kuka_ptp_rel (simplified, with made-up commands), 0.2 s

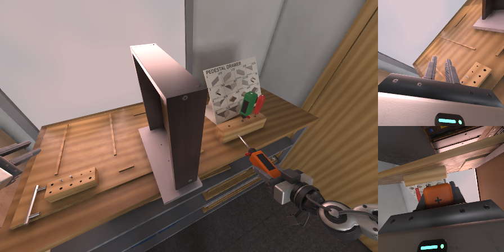R joints 59 85 -119 127 -57 -44 -54, 378 -294 99, 89 23 -39, -25 97 0, 42. L joints 86 105 -111 122 2 -13 35, 439 422 214, 91 -9 -41, -37 -65 -66, 22. Torso joints 479. Base. Camera 124 -9 540, 75 -8 -66, -10 -99 0

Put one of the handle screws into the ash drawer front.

R: GRIP(31.9)
L: PTP_REL {A1 -13.05, A2 -2.85, A3 12.41, A4 -0.33, A5 17.51, A6 -5.27, A7 -10.30}
